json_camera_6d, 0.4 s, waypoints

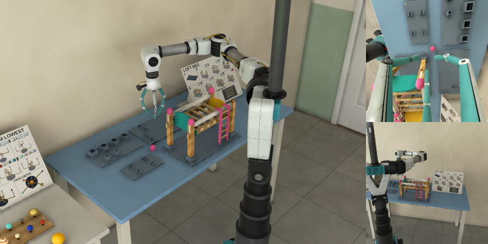R -142 -42 2119, 1 86 51, -19 -50 84, 46, tips 0 -30 200, 25 15 200, -26 14 200. Base. Camera 1296, 0 -85 -52
{"arm": {"position": [-0.142, -0.042, 2.119], "rotation": [-0.982, 0.108, -0.155, -0.188, -0.503, 0.843], "gripper": 0.046, "thumb": [0.000, -0.030, 0.200], "index": [0.025, 0.015, 0.200], "middle": [-0.026, 0.014, 0.200]}, "base": [0.000, 0.000, 0.000]}

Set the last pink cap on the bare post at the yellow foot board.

{"arm": {"position": [-0.160, 0.092, 2.234], "rotation": [-0.989, 0.072, -0.128, -0.147, -0.517, 0.843], "gripper": 0.046, "thumb": [0.000, -0.030, 0.200], "index": [0.025, 0.015, 0.200], "middle": [-0.025, 0.014, 0.200]}, "base": [0.000, 0.000, 0.000]}
